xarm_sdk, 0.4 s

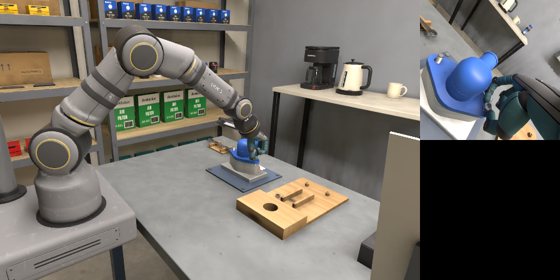R 595 -72 893, 0 0 -100, 100 2 0, 0, tips 6 30 90, 23 47 92, 5 37 62. Base. Camera -43 -661 1266, 57 75 -34, 80 -60 2
arm.set_servo_cartesian([595.0, -71.8, 892.9, 180.0, 0.0, 90.9])
arm.set_gripper_position(0)
arm.move_thumb(6.5, 29.9, 90.3)
arm.move_index(22.7, 46.7, 92.0)
arm.move_middle(5.3, 37.2, 61.6)
base.move(0.0, 0.0, 0.0)

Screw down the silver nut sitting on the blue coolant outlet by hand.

arm.set_servo_cartesian([594.9, -71.9, 892.5, 180.0, 0.0, 90.9])
arm.move_thumb(13.1, 31.8, 88.6)
arm.move_index(18.0, 44.2, 90.6)
arm.move_middle(5.3, 37.2, 61.2)
